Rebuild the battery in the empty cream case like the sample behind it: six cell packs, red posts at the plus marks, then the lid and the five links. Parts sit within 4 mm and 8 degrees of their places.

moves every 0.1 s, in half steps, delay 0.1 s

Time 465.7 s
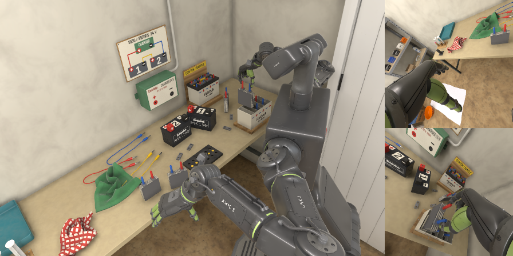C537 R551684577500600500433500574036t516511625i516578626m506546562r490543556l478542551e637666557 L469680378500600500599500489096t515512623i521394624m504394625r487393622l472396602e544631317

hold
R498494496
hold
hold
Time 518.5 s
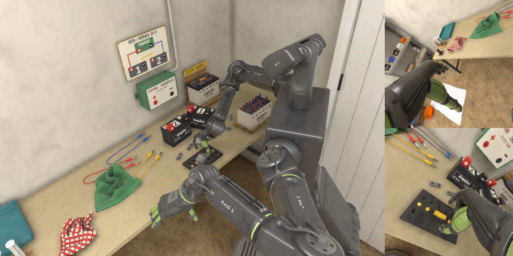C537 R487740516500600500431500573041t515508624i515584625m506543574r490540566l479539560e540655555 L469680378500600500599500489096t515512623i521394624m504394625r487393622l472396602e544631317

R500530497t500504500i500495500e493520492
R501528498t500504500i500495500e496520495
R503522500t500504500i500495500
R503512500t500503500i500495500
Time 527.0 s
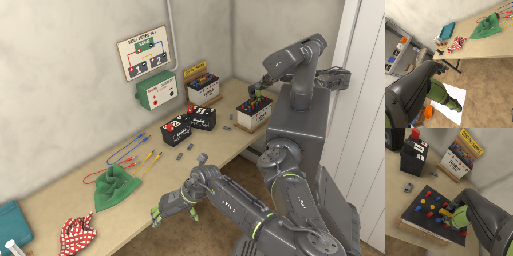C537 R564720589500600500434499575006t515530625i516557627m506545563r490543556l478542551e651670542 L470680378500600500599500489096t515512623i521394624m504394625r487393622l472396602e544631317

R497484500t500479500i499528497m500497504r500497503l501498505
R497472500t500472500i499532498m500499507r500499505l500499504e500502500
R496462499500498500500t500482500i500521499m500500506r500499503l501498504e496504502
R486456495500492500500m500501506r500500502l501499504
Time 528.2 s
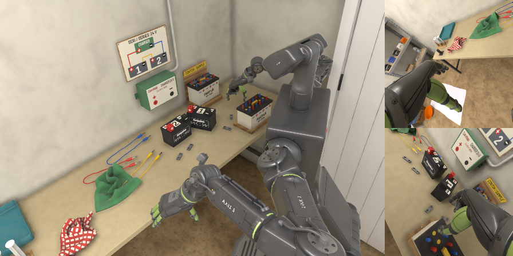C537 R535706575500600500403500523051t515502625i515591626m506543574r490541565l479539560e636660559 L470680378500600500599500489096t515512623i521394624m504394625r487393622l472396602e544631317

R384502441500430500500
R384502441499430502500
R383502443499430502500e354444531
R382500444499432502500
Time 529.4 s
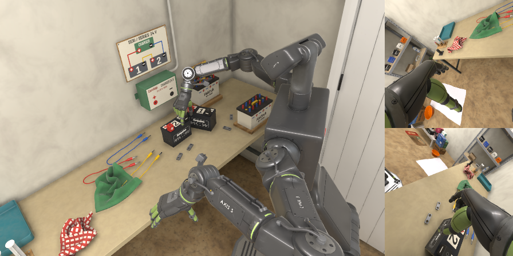C537 R470707542500600500455500411051t515502625i515591626m506543574r490540566l479539560e552646564 L469680378500600500599500489096t515512623i521394624m504394625r487393622l472396602e544631317

hold
hold
hold
hold
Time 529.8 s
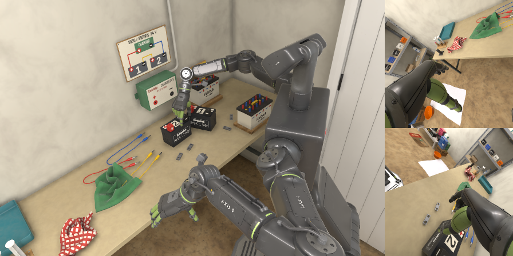C537 R469707542500600500457500410051t515502625i515591626m506543574r490540566l479539560e550647562 L469680378500600500599500489096t515512623i521394624m504394625r487393622l472396602e544631317

hold
R504498501
R506496502
hold
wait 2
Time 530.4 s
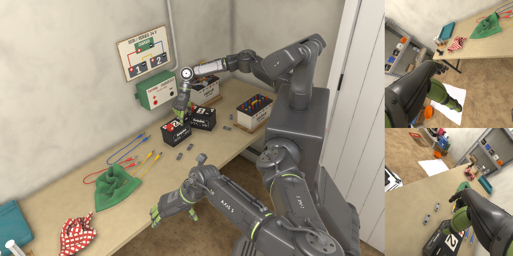C537 R470707542500600500457500410051t515502625i515591626m506543574r490540566l479539560e550646563 L469680378500600500599500489096t515512623i521394624m504394625r487393622l472396602e544631317

R502508497
R504520495500498500500
R502538494
R502554494
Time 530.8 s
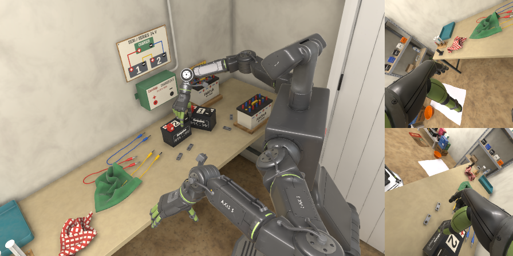C537 R470709542500600500458500409051t515502625i515591626m506543574r490540566l479539560e550648563 L469680378500600500599500489096t515512623i521394624m504394625r487393622l472396602e544631317

R503572492e492530494
R504582495
R504586498
R503586500
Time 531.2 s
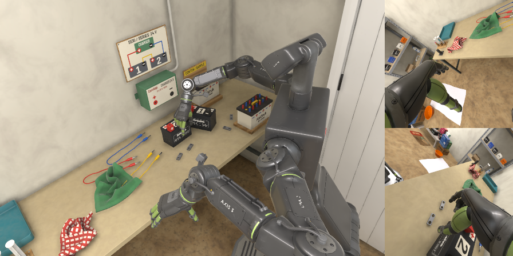C537 R470724540500600500458500409051t515502625i515591626m506543574r490540566l479539560e548654561 L469680378500600500599500489096t515512623i521394624m504394625r487393622l472396602e544631317

R503576500
R503564500
R502544501e487522488
R503526500
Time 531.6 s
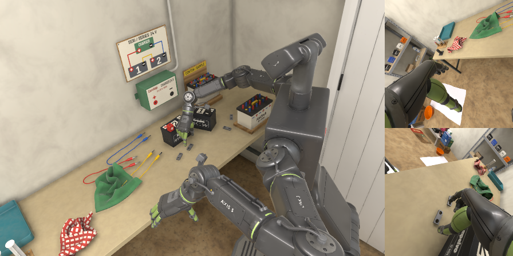C537 R470741540500600499458500409051t515502625i515591626m506543574r490540566l479539560e546665558 L469680378500600500599500489096t515512623i521394624m504394625r487393622l472396602e544631317

R503510500
hold
hold
hold
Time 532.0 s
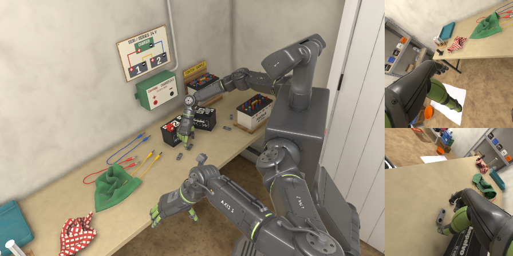C537 R470745540500600500458500409051t515502625i515591626m506543574r490540566l479539560e545667557 L469680378500600500599500489096t515512623i521394624m504394625r487393622l472396602e544631317

R500506503t500504500i500496500
R500516503
R503526502t500504500i500496500
R503532502t500504500i500496500
R502528501t500504500i500496500
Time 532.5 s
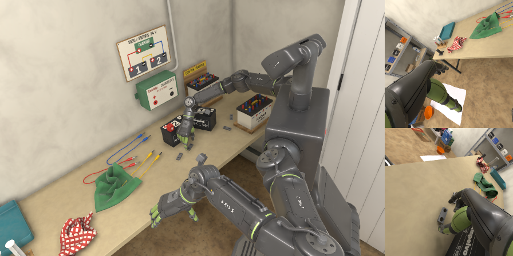C537 R470748541500600500458500409045t515505625i515587626m506543574r490540566l479539560e544669556 L469680378500600500599500489096t515512623i521394624m504394625r487393622l472396602e544631317

R502518501i500496500
R503508500t500503500i500496500
Rt500503500i500495500
Rt500503500
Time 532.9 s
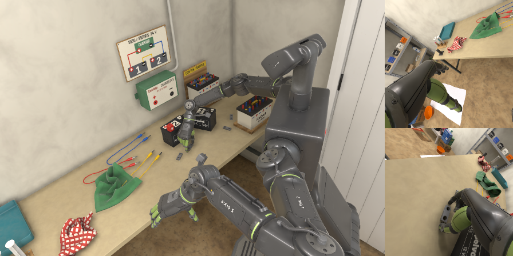C537 R470752541500600499458499409039t515509625i515583626m506543574r490540566l479539560e543672554 L469680378500600500599500489096t515512623i521394624m504394625r487393622l472396602e544631317

Rt500504500i500495500
hold
Rt500504500i500495500
Rt500504500i500495500
Rt500504500i500495500
Rt500504500i500495500
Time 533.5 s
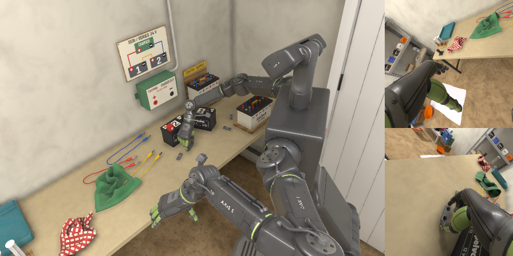C537 R470752540500600499458499409033t515514625i515579626m506543574r490540566l479539560e543672554 L469680378500600500599500489096t515512623i521394624m504394625r487393622l472396602e544631317

Rt500504500i500494500
Rt500505500
Ri500493500
Rt500502499i501496499
Rt500506499i501492499m500500499r500501499l500500499
Rt500507499i501491499m500500497r500500497l501500497
Ri501491499
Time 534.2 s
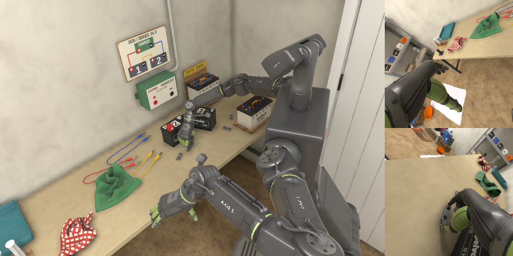C537 R470752540500600499458499409029t515517624i515577626m506543574r490540566l479539559e543672554 L469680378500600500599500489096t515512623i521394624m504394625r487393622l472396602e544631317

Rm500500497r500500497l501500497
R505502504t501507499m500500497r500500497
R505492504m500500497r500500497l500500498
R503478502
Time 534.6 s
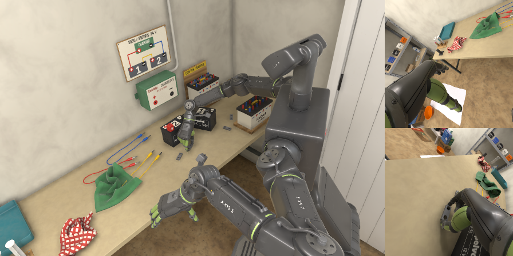C537 R470752540500600499458499409028t515517624i515576626m506544570r490540562l479539556e543672554 L469680378500600500599500489096t515512623i521394624m504394625r487393622l472396602e544631317

R502450501m500500497r500501498l500501498
R502426501e513450522
R502400501e516432525
R502382501500502500500i501491499m500501498r499501498l500501499
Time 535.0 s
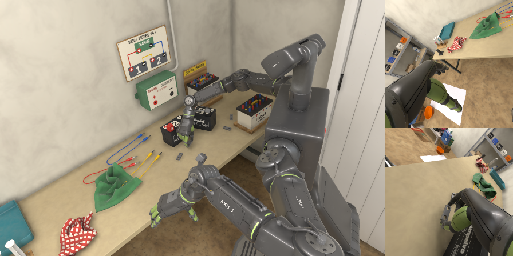C537 R470743541500600500458500409028t515517624i515576626m506544566r491541559l479540553e545666558 L469680378500600500599500489096t515512623i521394624m504394625r487393622l472396602e544631317

R508376503
R514384508
R533404520498504499500e542450524
R553428529498506499500e558454529
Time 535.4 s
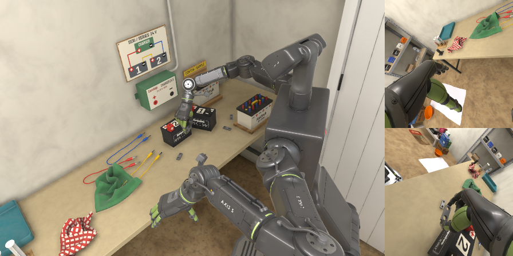C537 R471718542500600500457500410028t515517624i515575626m506545564r490541558l478541552e551652563 L469680378500600500599500489096t515512623i521394624m504394625r487393622l472396602e544631317

R578456543500510500500
R595478553500512500500
R608494563500512500500
R614502565498512499500
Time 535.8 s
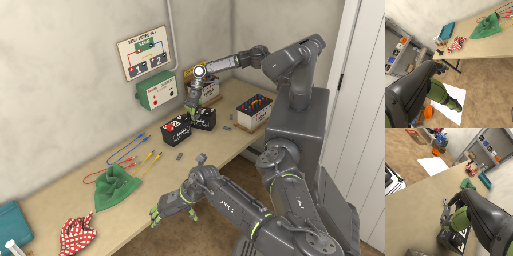C537 R486708550499600500451500413028t515517624i515575626m506545564r490541558l478541552e568645570 L469680378500600500599500489096t515512623i521394624m504394625r487393622l472396602e544631317

R617504565498514499500e618508513
R615504563501514498500e615508503
R615504563501514498500e609510494
R615504563498514499500
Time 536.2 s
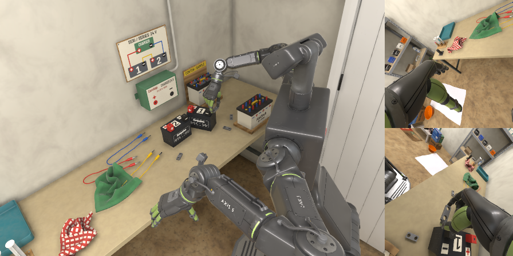C537 R511709564499600500442500418028t515517624i515575626m506545564r490541558l478541552e594647574 L469680378500600500599500489096t515512623i521394624m504394625r487393622l472396602e544631317

R615504563498514499500
R614504565501512498500
R611504565501512498500
R606504562500514500500
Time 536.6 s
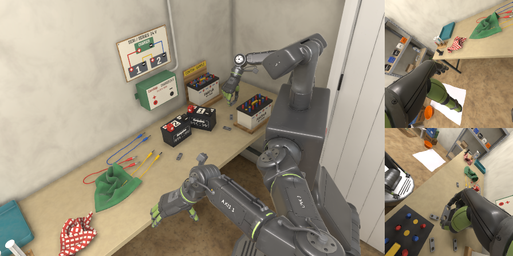C537 R536710579499600500434500425028t515517624i515575626m506545564r490541558l478541552e616651570 L469680378500600500599500489096t515512623i521394624m504394625r487393622l472396602e544631317

R593502552498512499500
R576502542500508497500
R551500528501506498500
R530500517
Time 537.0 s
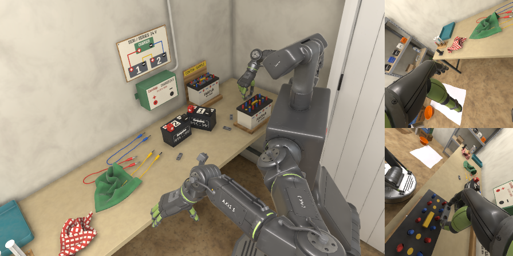C537 R557711590500600499428499431028t515517624i515575626m506545564r490541558l478541552e628653564 L470680378500600500599500489096t515512623i521394624m504394625r487393622l472396602e544631317

R514498508
R503498502
hold
hold
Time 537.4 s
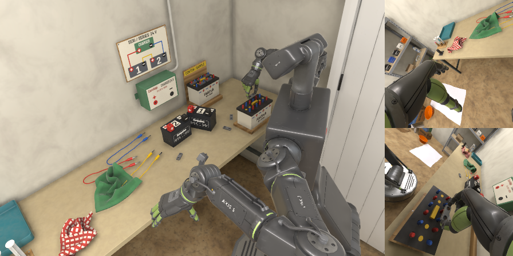C537 R561711593500600500427500432028t515517624i515575626m506545564r490541558l478541552e630654563 L470680378500600500599500489096t515512623i521394624m504394625r487393622l472396602e544631317

hold
hold
R494498498
hold
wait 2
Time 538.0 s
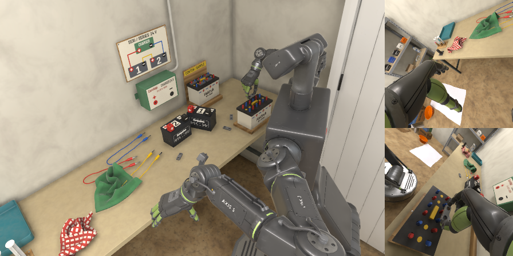C537 R560711593500600500427500432028t515517624i515575626m506545564r490541558l478541552e630654563 L470680378500600500599500489096t515512623i521394624m504394625r487393622l472396602e544631317

R501504498500502500500
R503510500
R503516500e502506497
R502518501e497508500
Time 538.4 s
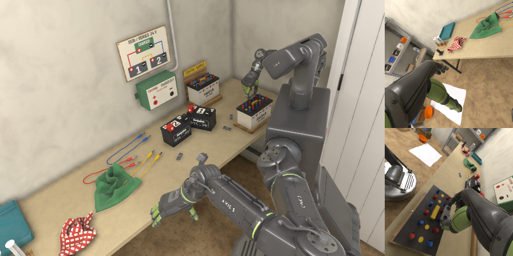C537 R561713593500600500426500432028t515517624i515575626m506545564r490541558l478541552e630654563 L470680378500600500599500489096t515512623i521394624m504394625r487393622l472396602e544631317

R502520501
R500520500
R498522499
R498520499
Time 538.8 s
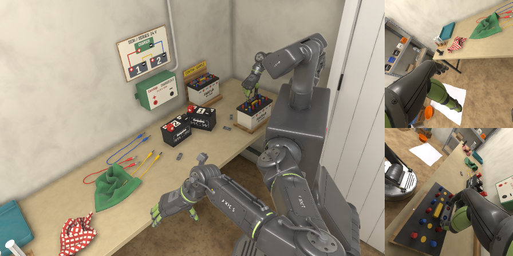C537 R561718593500600500426500432028t515517624i515575626m506545564r490541558l478541552e630655563 L469680378500600500599500489096t515512623i521394624m504394625r487393622l472396602e544631317

R498514499
R500508497
hold
hold
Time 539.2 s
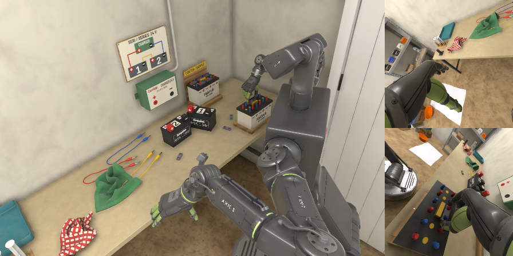C537 R561721593500600500426500432028t515516624i515575626m506545564r490541558l478541552e629654564 L470680378500600500599500489096t515512623i521394624m504394625r487393622l472396602e544631317

hold
Rt500504500i500496500
Rt499500500i500499500
R500496500t500498500i500502500
R497494500t500496500i500505500
R497490500t500495500i500507500m500499502r500500502l500500502
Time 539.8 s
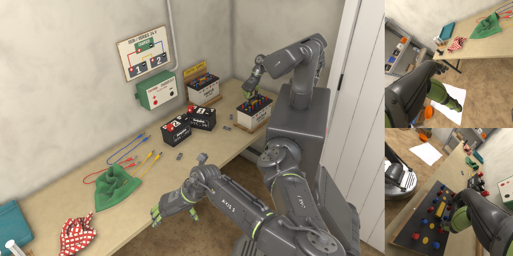C537 R561721593500600500426500432030t515515624i515576626m506545564r490541558l478541552e629654564 L470680378500600500599500489096t515512623i521394624m504394625r487393622l472396602e544631317

R498486499t500495500i500507500m500499505r500498503
R498476499t500495500i500506499m500500506r500499506l501498503
R497466500500502500500t500495500m500500506l501498503
R493456502500506500500t500497500m500500505l500500503
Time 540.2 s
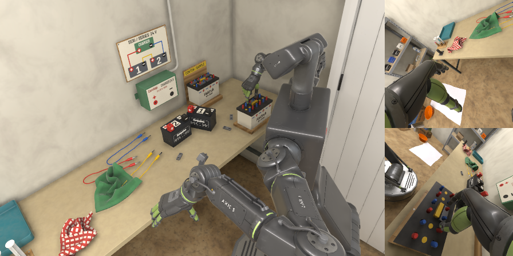C537 R561718593500600500426500432037t515511624i515582626m506544569r490540561l478541555e630654563 L470680378500600500599500489096t515512623i521394624m504394625r487393622l472396602e544631317

R488454503500510500500t500501500i500499500r500500502l500500503
R472458507500520500500t500503500r500500502
R460466513500532500500i500498500
R446480519501546498500t500502500
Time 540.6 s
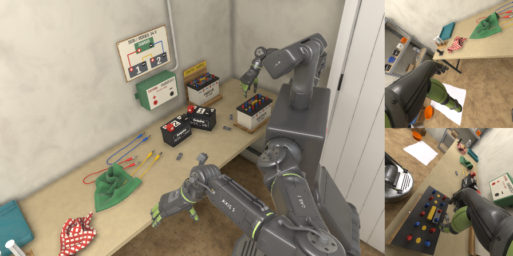C537 R558709594500600500421500439039t515510624i515583625m506544574r490540565l478540559e630654563 L470680378500600500599500489096t515512623i521394624m504394625r487393622l472396602e544631317

R433490523501556498500
R426498525500560500500l500500501
R426500525502560501500
R436502522502552501500
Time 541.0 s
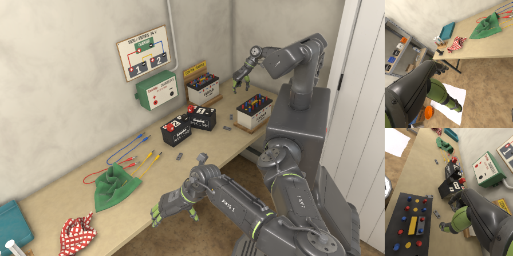C537 R545706599500600500403500474036t515512624i515582625m506544574r490540566l478539559e627653565 L470680378500600500599500489096t515512623i521394624m504394625r487393622l472396602e544631317

R450502517502542501500
R466500512502530501500
R478500506502518501500
R489498502500508500500
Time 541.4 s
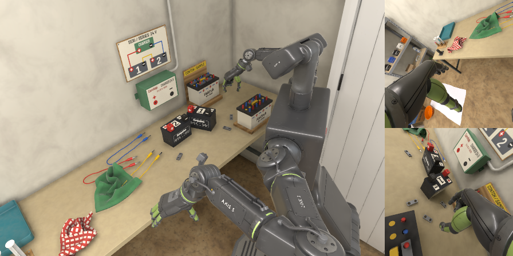C537 R534707603500600500400500506036t515512624i515582625m506544574r490540566l478539560e623652567 L469680378500600500599500489096t515512623i521394624m504394625r487393622l472396602e544631317

R497498500
R500498500
hold
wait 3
R503500500
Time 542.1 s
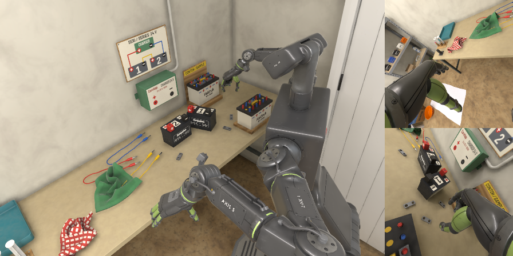C537 R533707603500600500400500509036t515512624i515582625m506544574r490540566l478539560e622652567 L469680378500600500599500489096t515512623i521394624m504394625r487393622l472396602e544631317

hold
hold
hold
R497506498500502500500t500504500i500495500
R498518496
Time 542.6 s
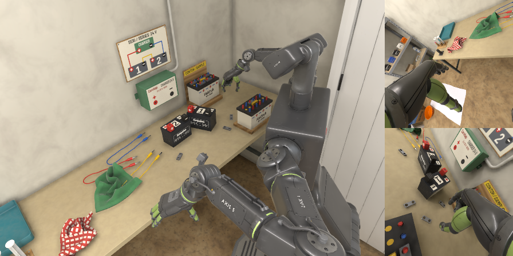C537 R533707603500600500400500509036t515512624i515582625m506544574r490540566l478539560e622652567 L469680378500600500599500489096t515512623i521394624m504394625r487393622l472396602e544631317

R496538495t500504500i500496500
R496556495t500504500i500496500l501500499
R498572496t500501500i500499500l501500500
R500582497t500503500i500496500l500500499
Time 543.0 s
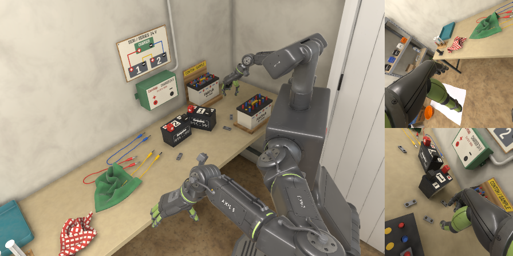C537 R532715603500600499400500510029t515517624i515577625m506544574r490540566l478539560e621652568 L469680378500600500599500489096t515512623i521394624m504394625r487393622l472396602e544631317

R500588497t500499500i500501500l500499500
R501586498t500499500
R501576498
R500564500
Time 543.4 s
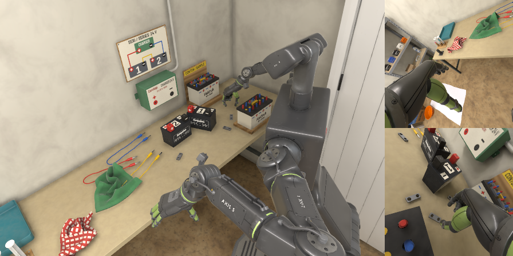C537 R532733602500600499401500510028t515517624i515576625m506544574r490540566l479539559e615653570 L469680378500600500599500489096t515512623i521394624m504394625r487393622l472396602e544631317

R500544500
R501526498
R501510498
hold
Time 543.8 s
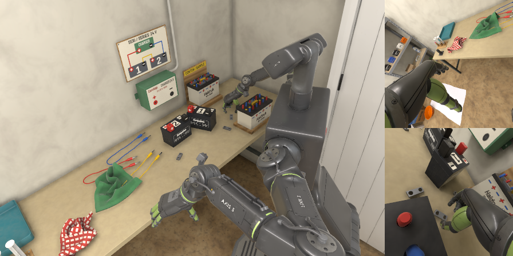C537 R532744602500600499401500510029t515517624i515577625m506544574r490540566l479539559e610655571 L469680378500600500599500489096t515512623i521394624m504394625r487393622l472396602e544631317

R500498500
hold
Rt500505500i500496500
R500506497
R501514496t500505500i500496500
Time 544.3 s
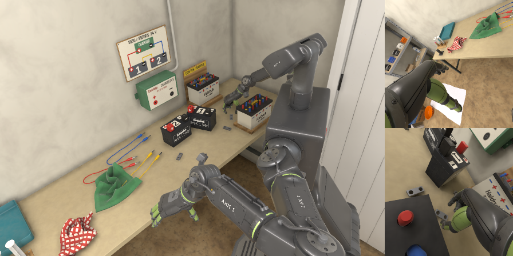C537 R532745602500600499401500510027t515518624i515576625m506544574r490540566l479539559e610655571 L469680378500600500599500489096t515512623i521394624m504394625r487393622l472396602e544631317

R501524496t500504500i500496500
R501530498t500504500i500496500
R501526498t500504500i500496500
R500516500t500504500i500496500
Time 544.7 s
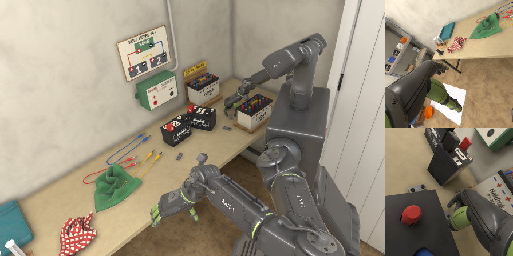C537 R532750602500600499401500510019t515523625i515571625m506544574r490540566l479539559e608657572 L469680378500600500599500489096t515512623i521394624m504394625r487393622l472396602e544631317

R498506499t500505500i500496500
Rt500505500i500496500
Rt500505500i500496500
Rt500504500i500496500
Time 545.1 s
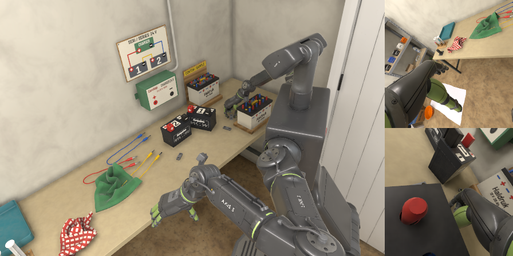C537 R532752602500600499401500510011t515529625i515566625m506544574r490540566l479539559e607658572 L469680378500600500599500489096t515512623i521394624m504394625r487393622l472396602e544631317

Rt499505500i500496500
Rt499500500i500496500
Rt500504499i500497499
Rt501508497i501494498m500500497r500500497l501501498
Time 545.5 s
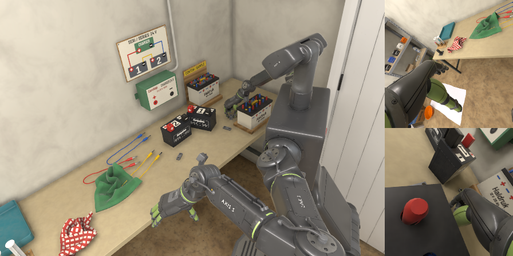C537 R532752602500600499401500510007t515531625i515563626m506544574r490540566l479539559e607658572 L469680378500600500599500489096t515512623i521394624m504394625r487393622l472396602e544631317

hold
Rt501508498i501493498m500500497r500500497l501500497
Rm500500497r500500497l500500498
Rm500500497l500500498
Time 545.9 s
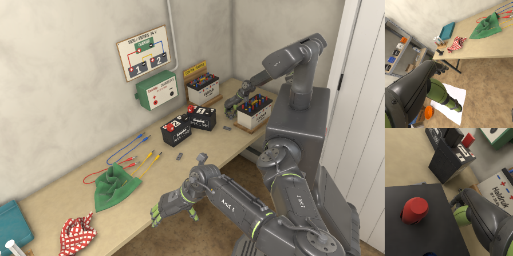C537 R532752602500600499401500510005t515533624i515563625m507544571r490540563l479539557e607658572 L469680378500600500599500489096t515512623i521394624m504394625r487393622l472396602e544631317

Rt501506499i501494499
Rt500502500i500498500m500500501r500500501l501500500
R500496500t500499500i500501500m500500502l500500501
R501494498t500497500i500503500
Rt500495499i500505499l500500501
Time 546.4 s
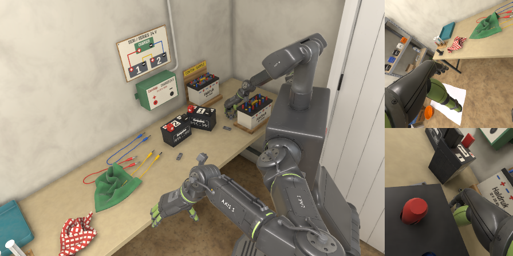C537 R532752602500600500401500510007t515532625i515564626m507544570r490540562l479539556e607658572 L469680378500600500599500489096t515512623i521394624m504394625r487393622l472396602e544631317

R498496499t500485500i500514500m500500502r500500502l500500502
R498494499t500487500i500511500
R500488500m500500502r500500502l500500502
R500482500m500500502r500500502
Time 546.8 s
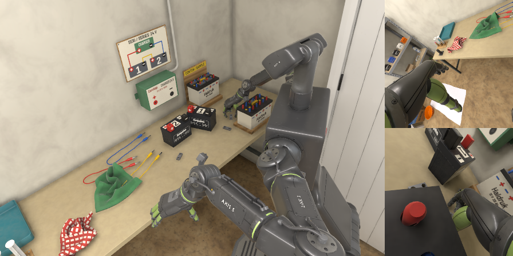C537 R532751602500600499401500510027t515518625i515576625m507544572r490540564l478539558e607657572 L469680378500600500599500489096t515512623i521394624m504394625r487393622l472396602e544631317

R500472500
R501464498l501500501
R500468500
R500478500m500500501
